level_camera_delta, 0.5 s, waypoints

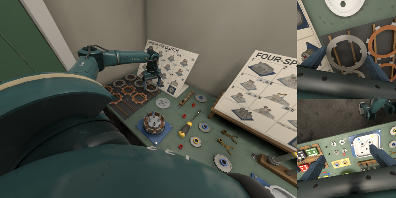R 438 148 -279, 0 100 0, -72 0 69, 110. L 22 443 552, 0 100 0, -95 0 -33, 96. Base. Head 44 46. Camera 500, 0 72 69, 100 0 0

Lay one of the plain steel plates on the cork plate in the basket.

R500500500 L502463392499499500492
